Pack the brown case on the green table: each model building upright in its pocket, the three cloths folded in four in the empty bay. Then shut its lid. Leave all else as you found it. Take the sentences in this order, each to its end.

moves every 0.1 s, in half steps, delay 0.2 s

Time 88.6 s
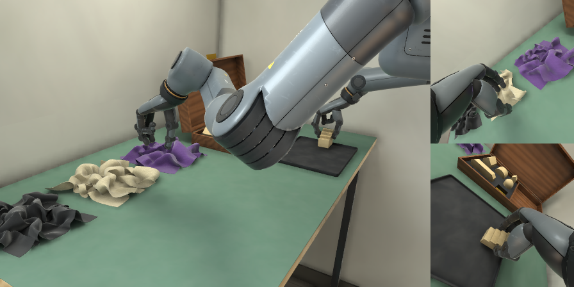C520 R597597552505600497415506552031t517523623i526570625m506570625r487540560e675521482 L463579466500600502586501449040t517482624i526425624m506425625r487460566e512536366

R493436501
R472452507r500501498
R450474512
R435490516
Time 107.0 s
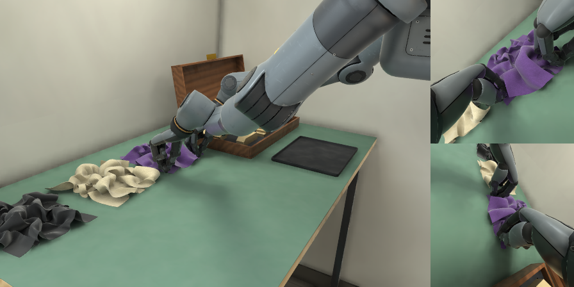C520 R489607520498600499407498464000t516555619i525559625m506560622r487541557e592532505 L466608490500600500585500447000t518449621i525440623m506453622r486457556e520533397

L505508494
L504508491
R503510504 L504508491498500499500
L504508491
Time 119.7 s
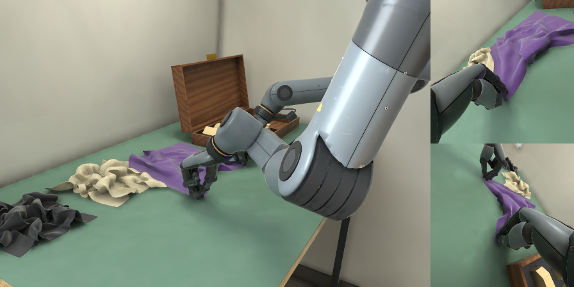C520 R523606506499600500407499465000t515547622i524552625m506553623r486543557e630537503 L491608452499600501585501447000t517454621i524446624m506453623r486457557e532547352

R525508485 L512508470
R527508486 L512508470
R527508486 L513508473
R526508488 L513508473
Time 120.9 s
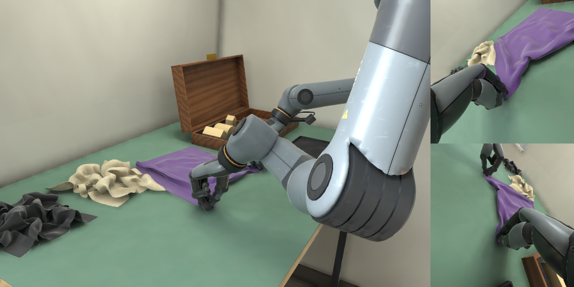C520 R534606499499600500406499465000t515547622i524552625m506553623r486543557e642536500 L497608440499600501585501447000t517454621i524446624m506453623r486457557e537545339

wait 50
L503508495
R509506495 L506508492
R514508493 L508508488
R518508491 L511508485
R521508488 L515508483
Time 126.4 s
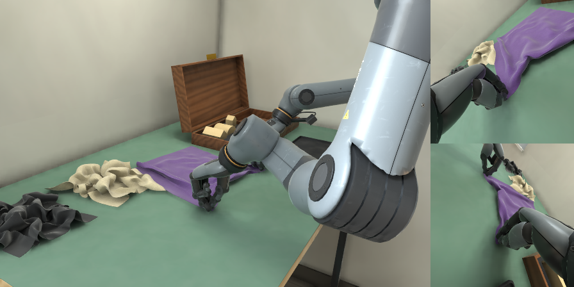C520 R535606499499600500406499465000t515547622i524552625m506553623r486543557e642535499 L498608439499600501585501447000t517454621i524446624m506453623r486457557e538545339

R525506485 L518508480
R527508484 L522508477
R528506482 L524508476
R531506481 L525508474
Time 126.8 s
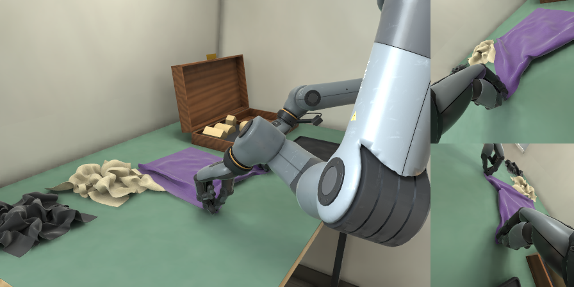C520 R539606497499600500406499465000t515547622i524552625m506553623r486543557e646535498 L501608436499600500585501447000t517454621i524446624m506453623r486457557e540545336

R531506481 L525508474
R531506481 L525508474
R530506483 L524508476
R530506483 L524508476
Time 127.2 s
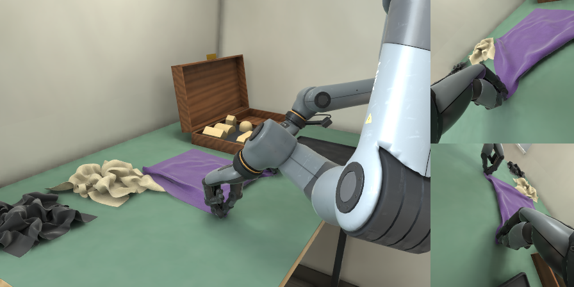C520 R544606493499600500406499465000t515547622i524552625m506553623r486543557e651533496 L505608432499600501585501447000t517454621i524446624m506453623r486457557e543544332

R530506483 L527508475
R531506481 L527508475
R531506481 L527508475
R531506481 L526508477
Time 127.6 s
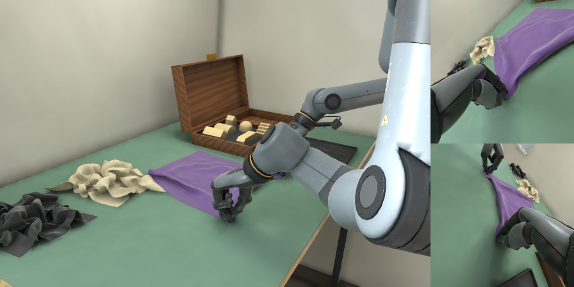C520 R550606490499600500406499465000t515547622i524552625m506553623r486543557e656531494 L510608428499600500585501447000t517454621i524446624m506453623r486457557e547542328

R531506481 L526508477
R530506483 L526508477
R530506483499498497500 L526508477
R531506481 L528508478
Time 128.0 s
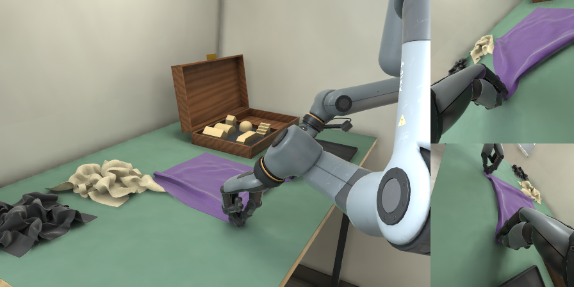C520 R555606487499600500406499465000t515547622i524552625m506553623r486543557e661529491 L515608424499600500585501447000t517454621i524446624m506453623r486457557e550540324

R531506481 L528508478
R531506481 L528506478
R530506483 L528506478
R527506486 L525508481
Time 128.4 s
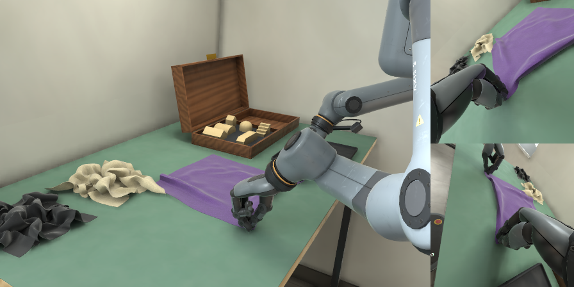C520 R561606483499600500407499464000t515547622i524552625m506553623r486543557e665526490 L520608420499600500584501447000t517454621i524446624m506453623r486457557e554539320

R524506487 L520508485
R520506490 L518506486
R515506492 L514508489
R511506494 L511508492
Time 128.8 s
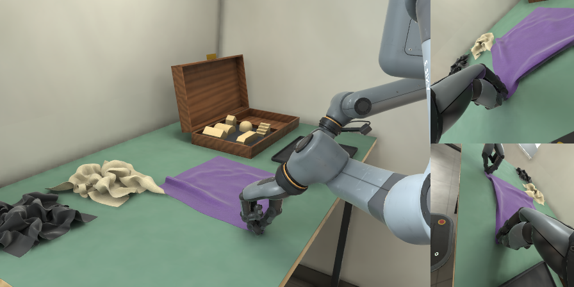C520 R565606481499600500407499464000t515547622i524552625m506553623r486543557e669524487 L525608417499600500585501447000t517454621i524446624m506453623r486457557e557537318

hold
hold
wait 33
R505504498 L504500495
R505502498t504514493i499493497m500496497r500499502 L504494495t502490495i500506497m500502497r500500501
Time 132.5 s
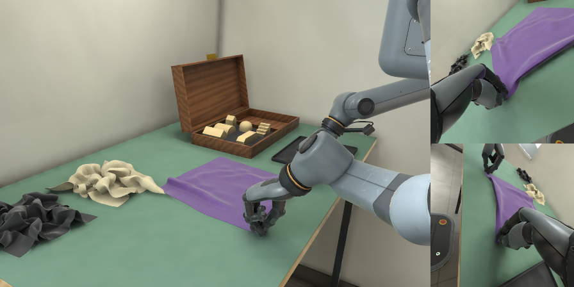C520 R566606480499600500407499464000t515547622i524552625m506553623r486543557e670523487 L526608416499600500584501446000t517454621i524446624m506453623r486457557e558536317

R505500498t502490501i501510500m500511501r500499505 L502484496t500511501i501490500m500488501r500501505
R503498499t501473502i502519500m500518501r500497507 L500476500t500525503i502483501m500472502r500502509
R500494500t500472502i502521500m500522502r500498507 L499480502500506500500t499527503i502480501r500502507
R500490500t500478501i502517500r500499505 L498488504500512500500t499521502i501485501m500481501r500501505
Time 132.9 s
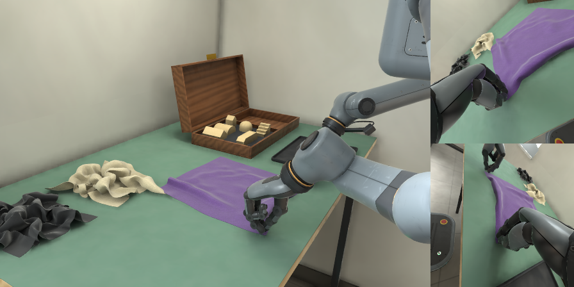C520 R567606480500600500407500464000t516544622i524557625m506558623r487542560e670523487 L526605415500600500584500446000t518457621i525442624m506447623r487458560e558535316

R500488500t501490499m500508500r500500503 L497492505501514498500
R500488500 L497492505501516498500
R498488499 L499494506500518500500
R496490498t500499500 L500494504500518500500
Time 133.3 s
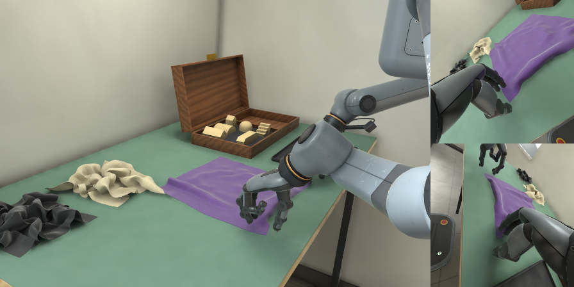C520 R567604480500600500407500464043t517518624i526577625m506577625r487540566e671522487 L526603416500600500580500439043t517482624i526424625m506423625r487460566e555534315

R496490498500502500500 L497492505500518500500
R495492497500504500500 L497494505498518499500
R493492497500504500500 L497494505500518500500
R490492498500504500500 L500494504500518500500
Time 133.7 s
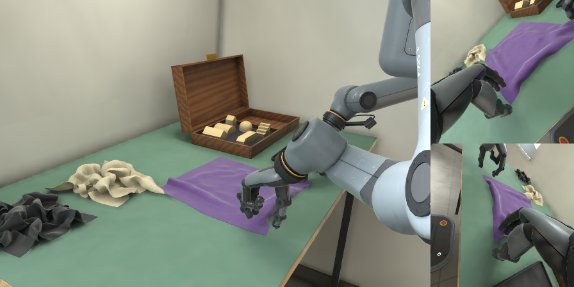C520 R567601479500600500406500465044t517516623i526577625m506577625r487540566e671522487 L526601418500600499570500429044t516483624i526423625m506423625r487460567e550532313

R490492498501504498500 L499494506501518498500
R491494496501504498500 L499492506501518498500
R491494496500504500500 L497492505498518499500e463486498
R491492496500504500500 L498494504498518499500e462486500
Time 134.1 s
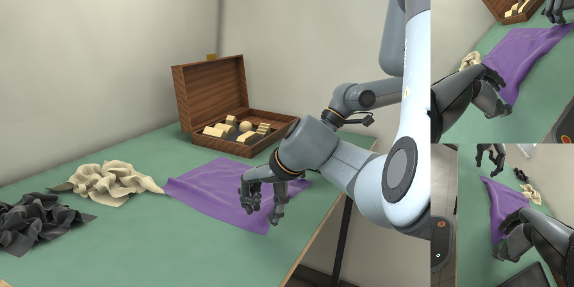C520 R565600479501600500405501468045t517516624i526577625m506577625r487540566e671523485 L525600419501600499560499420044t516483624i526423625m506423625r487460567e544530313

R490492498500504500500 L497494505500518500500
R490494498500504500500 L499492506500518500500
R491494496501504498500 L499492506501518498500
R491492496501504498500 L497494505501518498500
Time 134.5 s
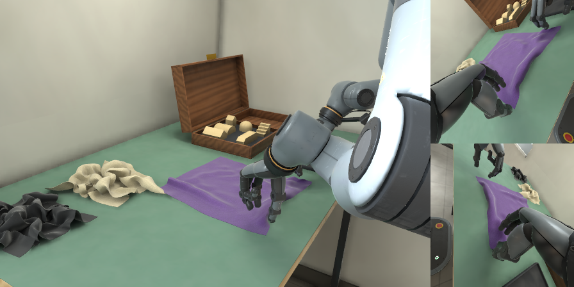C520 R563598478501600500404501471045t517516624i526577625m506577625r487540566e670525483 L525598420500600499549498413044t516483624i526423625m506423625r487460567e537527313

R491492496500504500500 L497494505500518500500
R491494496500504500500 L500494504498518499500
R493494497500504500500 L500494504498516499500
R494494499500504500500 L497494505500514500500
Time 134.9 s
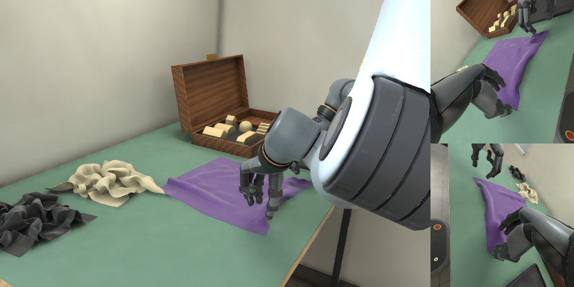C520 R561597477502600500403502474045t517516624i526577625m506577625r487540566e669527481 L525597421501600498536498407044t516483624i526423625m506423625r487460567e531524313

R495494497 L498494504501512498500
R495496497501502498500 L499496502501512498500
R496498498501502498500 L499496502500508500500
R498498499500502500500 L499498502500506500500
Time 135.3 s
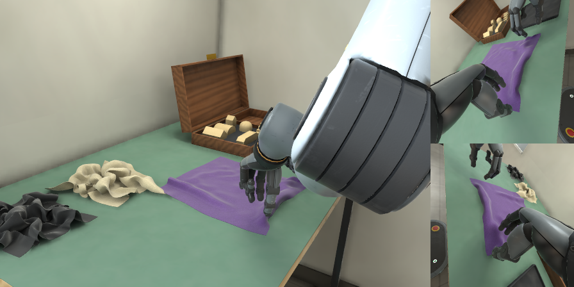C520 R559595477502600500403502477045t517516624i526577625m506577625r487540566e668529480 L524596422501600498526498404044t516483624i526423625m506423625r487460567e526521314

hold
R500500500
hold
hold
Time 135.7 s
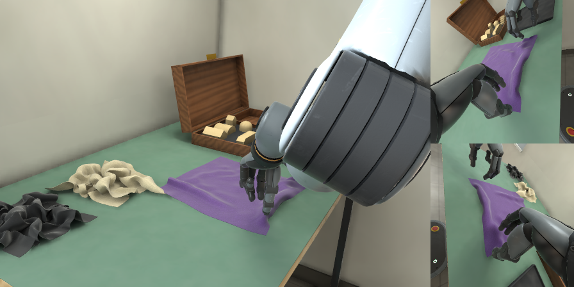C520 R559595477502600500402502478045t517516624i526577625m506577625r487540566e668530479 L524595422501600498522498403044t516483624i526423625m506423625r487460567e524520314

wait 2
R494506499 L500508504
R490514498 L500516509
R486520496 L499522513
R485522495 L499526513
R489526495 L498530508497500501500
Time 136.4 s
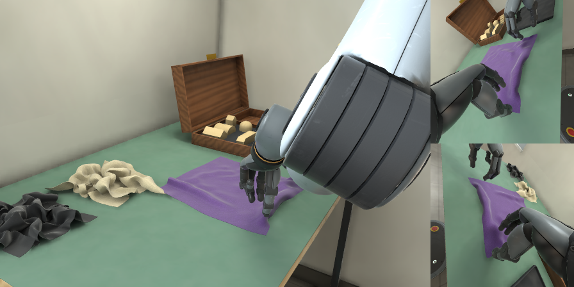C520 R558597476502600500402502478045t517516624i526577625m506577625r487540566e667531479 L524597423501600498522498403044t516483624i526423625m506423625r487460567e524522315

R495526497 L500530504
R498524499 L501526503
R501520498 L502520501
R501512498 L500512500
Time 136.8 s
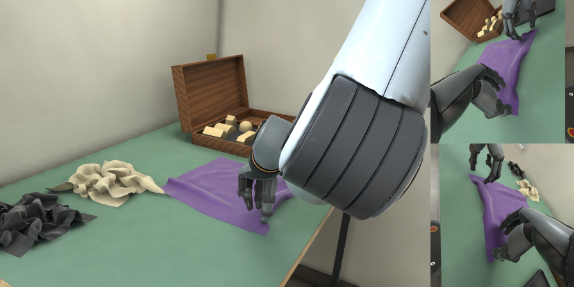C520 R555602476502600500402502478045t517516624i526577625m506577625r487540566e664534478 L524603425501600497522497403044t516483624i526423625m506423625r487460567e525526318

hold
hold
hold
hold
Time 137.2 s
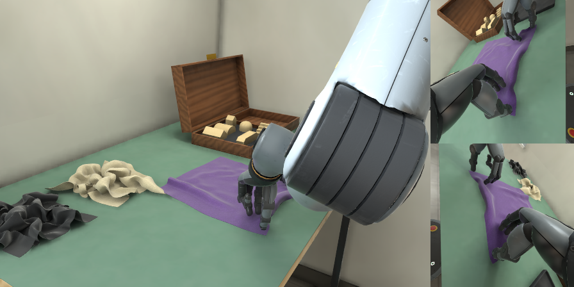C520 R555605475502600500403502478045t517516624i526577625m506577625r487540566e663534477 L524606425501600497522497403044t516483624i526423625m506423625r487460567e526527319

R502504501 L500504500
R502506501 L501506498
R500506500 L501508498
R500506500 L500508500
R500506500 L500506500
R500508500501500498500 L500508500500500500500
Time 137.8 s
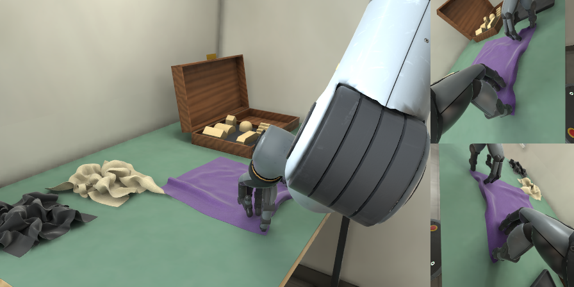C520 R556606475502600500403502478044t517516624i526577625m506577624r487540566e663535477 L524607425501600497522497403044t516483624i526423625m506423625r487460567e526527319

hold
hold
Li500498500
L501506498m500498500
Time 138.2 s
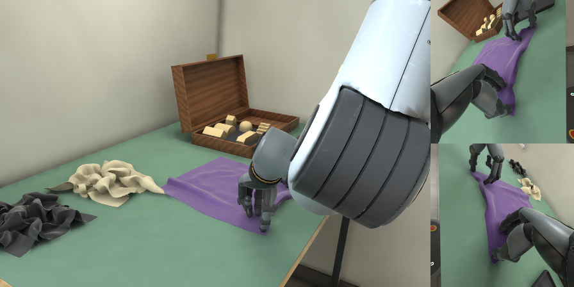C520 R555606475502600501402502478044t517516624i526576624m506576624r487540566e663535477 L524607425500600498522498403043t516483624i526424625m506424624r487460567e527528319

R502506501
Li500498500
Li500498500
Rm500502501 Lm500498501
hold
Ri500502501 Li500498501
Rt500506500i500495500m500495500 Lt500494500i500504501m500504501
Rt500511500i499489500m500489500 Lt500488500i499510500m500510500
Rt500504500i500497500m500498500 Lt500497500i500501500m500501500
Rt501512497i499492498m500495498r500500498 Lt501489498i499507499m500506499r500500498
Rt500502500i500499499m500497500r500500501 Lt500498500i500501500m500504500r500500501
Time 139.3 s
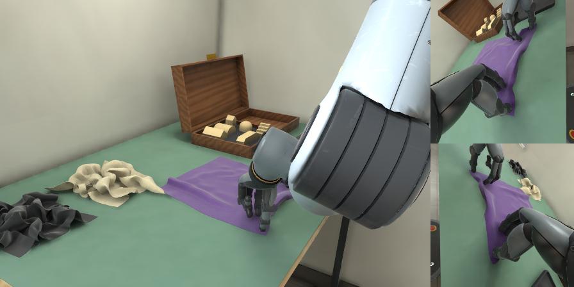C520 R555606475502600500402502478036t517521624i526575625m506572625r487540566e663535477 L524607426500600498522498403036t516479624i526426625m506426625r487460567e527528319

R505506503t500502501i500499500r500500501 Lt500497500i500501500r500500501
Rt499499501i500501500m500497501 Lt500500501m500504500r500500501
Rt500504499i500497500m500498499r500500499 Lt501492498i499506499m500504499r500500499
Rt501516495i499491498m500492497r500500497 Lt502481495i499512498m500508497r500500497
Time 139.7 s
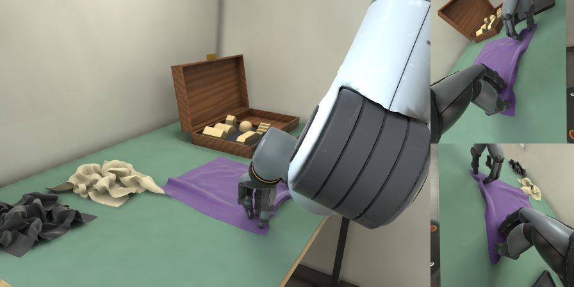C520 R555606475502600500403502478026t517527623i526573624m506567624r487540567e663535477 L524607426500600498522498403027t517473623i526427625m506432625r487460567e527528319

Rt500501500i500496500m500498500r500499500 Lt503474490i499517496m500511495
Ri500496500m500501501r500500501 L499508497t502482493r500500497
Rt500494502i500501501m500502501 L499506497t500494498i499508498m500504499r500500497
R502506501t501508498i500496499m500495498r500501499 Lt499505503i500502500m500499502r500500497
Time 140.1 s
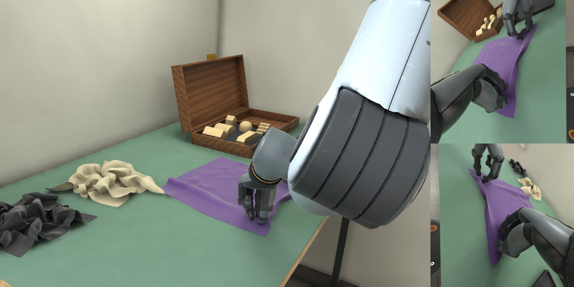C520 R555606475502600500403502478013t517536621i526570624m506562623r487540565e663535477 L524608426501600498522498403002t518456619i525435623m506440622r487460565e527528319

Rt500498500i500499500m500501500r500500501 L499504497t499508504i500500501m500497503r500500497
Ri500496500m500502501 L499506497t498520506i500495502m500491503r500500505
R500500500500500500500i500497501r500500501 L500500500500500500500i500494503m500492503
Rt500497501 Li501493503
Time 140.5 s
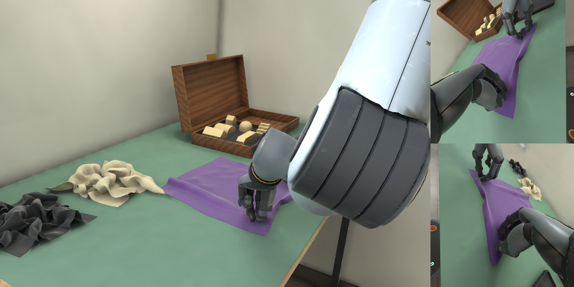C520 R555606475502600500403502478014t518535622i526569624m506562623r487540566e663535477 L524608426501600498522498403000t518454619i525439623m506443622r487460561e527528319

Rt500504499i500499499m500497499r500500499 Lm500497501
Rt501514497i500494498m500493498r500500497 Li501493502m500497501
Rt502521493i499491497m500489496
Rt500495502i500500501m500503501r500500499 Li501492502
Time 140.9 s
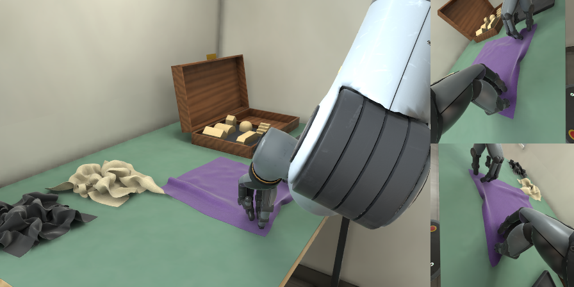C520 R555606475502600500403502478020t517529623i525567625m506564624r487540567e663535477 L524608425501600498522498403017t517471623i525438624m506436624r487460567e527528319

Rt499488503r500500502
Ri500504502
Li501492501
Ri500501500
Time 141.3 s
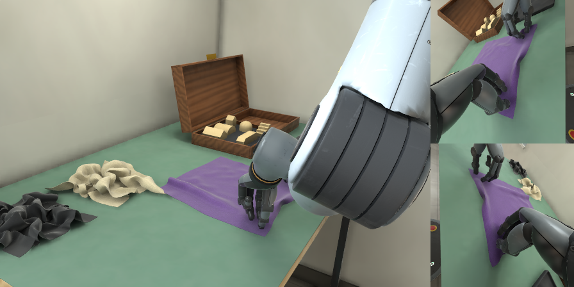C520 R555606475502600500403502478012t517535622i525564624m506562624r487540565e663535477 L524607425501600498522498403019t517471623i525437625m506435625r487460567e527528319

Li501492501
Ri500502500
R499498502 L499502502i501493501
R499496502 L499498502
R499492502 L499494502
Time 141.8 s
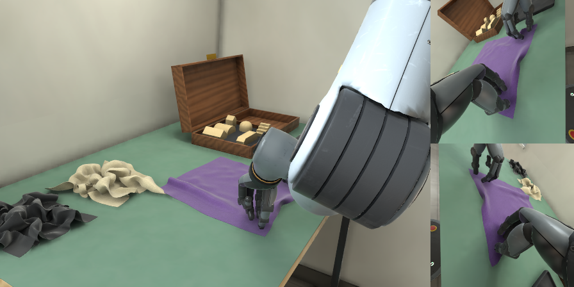C520 R555606475502600500403502478019t517529623i525565624m506565624r487540567e663535477 L524607425501600498522498403020t517471623i525435625m506435624r487460567e527528319

R500490500i500499500 L499492502i500498501m500501500
L500494500i500504500
L498496499i499506499
hold
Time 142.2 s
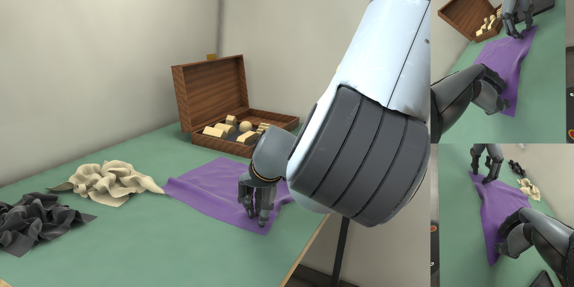C520 R555604476502600500402502478020t517529623i525566625m506565624r487540567e663534477 L524606426501600498522498403024t517471623i526428626m506434625r487460567e526527319

R500500500 L500500500i500503499
hold
hold
R500500500499500502500t500496500i500503500m500503500 L500500500502500501500t500504500i500497500m500497500
R502500501498500504500t500491500i501509500m500509500 L499500497504500502500t500509500i501492500m500491500
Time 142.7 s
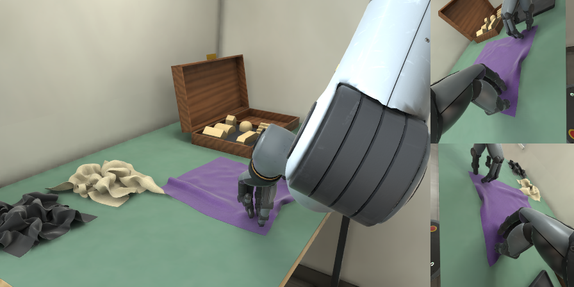C520 R555604475502600500402502478019t517529623i525565625m506565624r487540567e663534477 L524606426501600498522498403020t517471623i525434625m506435625r487460567e526527319

R504500502499500506500t500488500i501512500m500512500 L497500496506500501500t500512500i501489500m500489500
R504498502499500506500m500509500 L497498496506500501500
R504500502499500506500 L500500496506500501500
R504500502498500508500 L499500497508500502500
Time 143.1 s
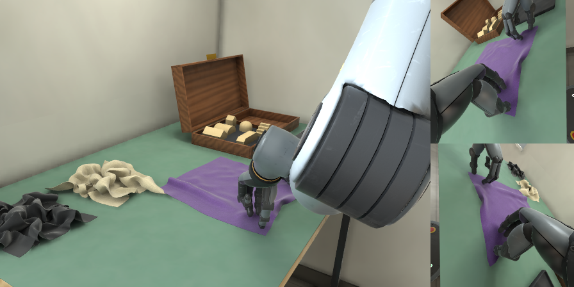C520 R555604476499600500402499478035t517521623i526573625m506573625r487540567e664533477 L524606425500600501522501402035t517479623i526427625m506427625r487460567e527527318

R504500502498500508500 L497500496508500502500
R504500502497500507500 L497500496507500503500
R502504501 L499504497
R502508501 L501506498502500501500
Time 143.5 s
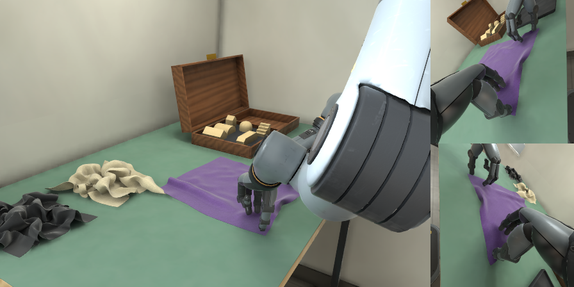C520 R556604476494600499403494478044t517516623i526577625m506577625r487540567e667532478 L523606425499600506522506403044t516484623i526423625m506423625r487460567e530526316

hold
L498502499
hold
hold
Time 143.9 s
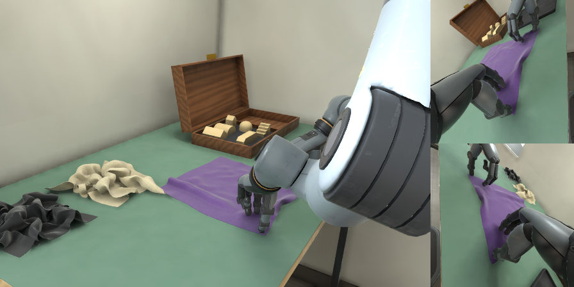C520 R556605476492600498403492478044t517516623i526577625m506577625r487540567e667531478 L523607424498600508522508403044t516484623i526423625m506423625r487460567e532527315

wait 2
R498500499
R498502499
hold
R500500500
hold
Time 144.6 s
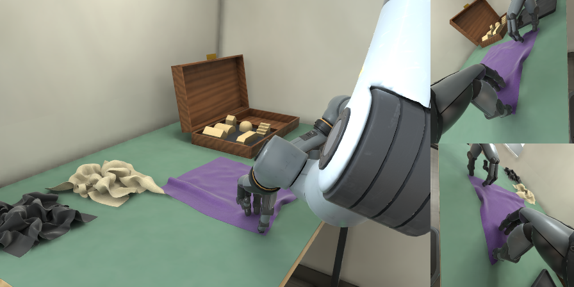C520 R556605476492600498403492478044t517516623i526577625m506577625r487540567e667531478 L523607424498600508522508403044t516484623i526423625m506423625r487460567e532527315

hold
L500502500
R500502500
R500504500 L502504501
R500506500 L502504501
R500506500 L500506500t501499500
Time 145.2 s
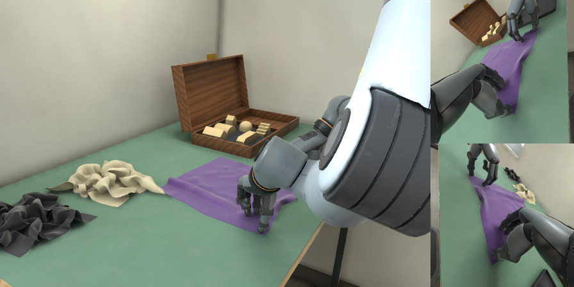C520 R556605476492600498403492478044t517516623i526577625m506577625r487540567e667531478 L523607424498600508522508403044t516484623i526423625m506423625r487460567e532527315

hold
hold
L500504500
R500504500499500502500t501501501 Lt502499501
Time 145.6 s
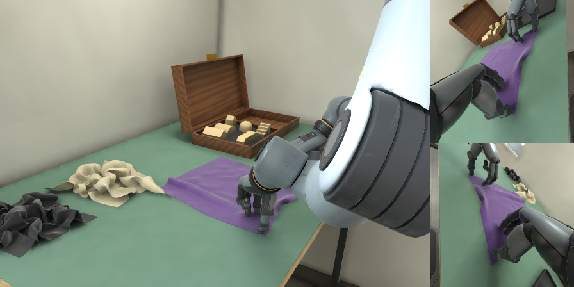C520 R556606476492600498403492478045t516516623i526577625m506577625r487540567e666532478 L523607424498600508522508403044t516484623i526423625m506423625r487460567e532527315

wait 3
Lt502499500
hold
hold
R500506500t500507500i499495500m500494500 L499504502t501493500i499505500m500506500
R498506499t500512500i499489500m500489500 L498504504t501489500i499511500
R496504500t501508499i500497500m500497500 L499504506m500506500
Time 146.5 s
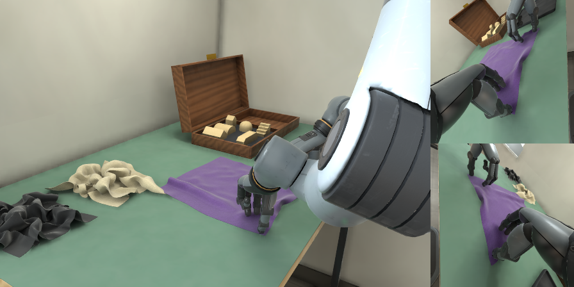C520 R556605476492600498403492478045t517516624i526577625m506577625r487540567e666531478 L523607424498600507522508403044t516484624i526423625m506423625r487460567e532527315

R492504498t501502499i500499500m500499500 L498504508t501493500i500505500m500506500
R492504498i500496500m500497500 L497504507t501493499i500502500
R492504498t501512498i499494499m500494499r500500499 L497504507t501492498i500503499m500503499r500500499
R494504499t502524495i499489498m500490497r500500497 L498504508t501484497i499507499m500505498r500500497
